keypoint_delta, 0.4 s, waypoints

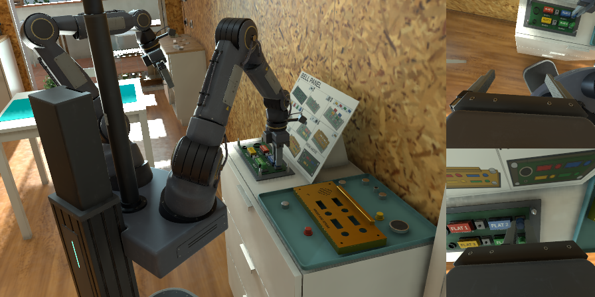R 147 636 1228, 0 100 0, 24 0 -97, 16. L -225 369 1388, 29 95 10, 32 0 -95, 110. Base. Camera 1493, -3 43 90, 100 7 0

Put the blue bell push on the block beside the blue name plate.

R501500500495499514502499485 L500500500 B500500500
